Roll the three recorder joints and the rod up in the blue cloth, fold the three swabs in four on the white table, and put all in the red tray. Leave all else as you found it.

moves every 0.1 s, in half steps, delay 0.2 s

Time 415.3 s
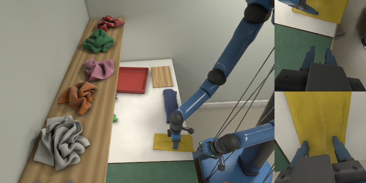C543 R534775423500600500499500600065e592683466 L558753386450585517587550502030e663697399

R500502500498500501500
R502502499498498501500
R504502501500494500500
R506502500500490500500
R508502500500488500500
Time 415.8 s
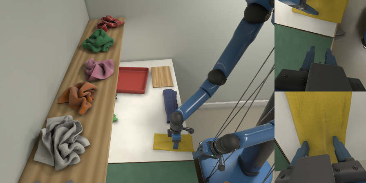C543 R534775423500600500497500600065e592683466 L558753386450585517587550502030e663697399

R511502501500490500500
R509502502498490501500
R506502500498492501500
hold
hold
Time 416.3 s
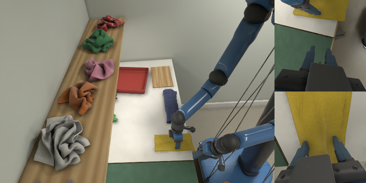C543 R536775423499600500487500599065e594685467 L558753386450585517587550502030e663697399

R501502502
R501502502499500498500
hold
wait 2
R502492501499492504500
R502480501500486508500
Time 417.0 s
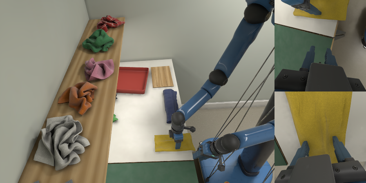C543 R536775423500600500486500599065e594685468 L558753386450585517587550502030e663697399

R503472503500484508500
R503470503501482510496
R506476505501478512500
R506482507502474514492
R509486510503472516500
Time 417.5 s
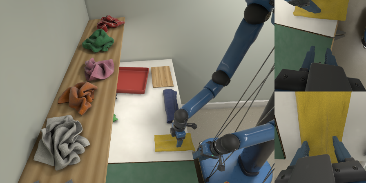C543 R536770423493600500474499597065e601690471 L558753386450585517587550502030e663697399

R514486513503472516488
R517488514503474516500
R519488513505474515496
R519490515505474515500
R520492517503472516496
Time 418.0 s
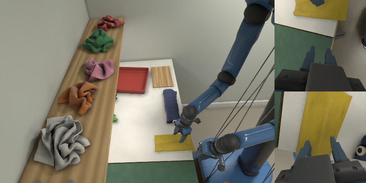C543 R539765426479598498451491587053e612696479 L558753386450585517587550502030e663697399

R521494515502472514500 L501502504501500504500
R522494512502474514495 L503504510502500508500
R522496512503474516500 L505506515503502510500
R522498512503474516500 L506508521503504510500
R522500510505474517500 L510512526503502510500
